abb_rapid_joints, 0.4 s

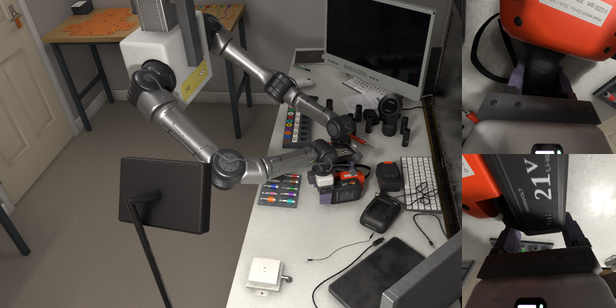R joints 60 24 -76 71 64 -82 19, 596 -145 39, 1 0 -100, 45 -89 0, 74. L joints 51 0 -49 51 42 -76 158, 642 -5 29, 14 -22 -96, -84 -54 0, 46. Torso joints 412. Base. Camera 816 -1203 1091, -36 70 -62, 92 37 -12
T_ROB_R: MoveAbsJ [60.1,23.6,-76.1,71.2,63.6,-81.9,19.0], vmax, fine, tool0;
T_ROB_R: g_MoveTo 73.5;
T_ROB_L: MoveAbsJ [51.0,0.0,-48.9,51.4,41.6,-76.2,158.0], vmax, fine, tool0;
T_ROB_L: g_MoveTo 45.6;
Set_torso [411.8];
Set_base [0.0,0.0,0.0];

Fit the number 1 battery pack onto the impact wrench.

T_ROB_R: MoveAbsJ [59.7,26.8,-77.4,76.5,64.1,-81.6,21.5], vmax, fine, tool0;
T_ROB_L: MoveAbsJ [51.1,0.0,-49.0,51.3,41.7,-76.4,157.9], vmax, fine, tool0;
T_ROB_L: g_MoveTo 32.4;
Set_base [0.2,0.0,0.0];
